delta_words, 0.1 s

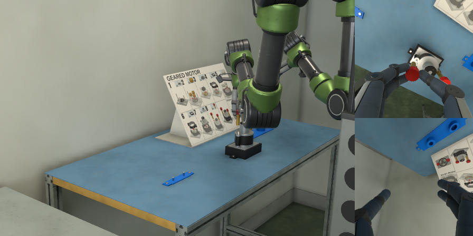R 460 384 2046, -13 68 72, -97 7 -24, 89, tips 0 -54 145, 12 53 147, -12 53 147. L 228 470 1786, 0 100 -3, 24 3 97, 15, tips 0 16 145, 12 -17 147, -12 -16 146. Base. Camera 646, 0 27 96, 100 -1 0

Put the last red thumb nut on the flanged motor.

R right 0 open 1t500500500i500500500m500500500 L right 5 up 2 away 5 tipaway 0 close 15t500489496i500510497m500510497 B500500500
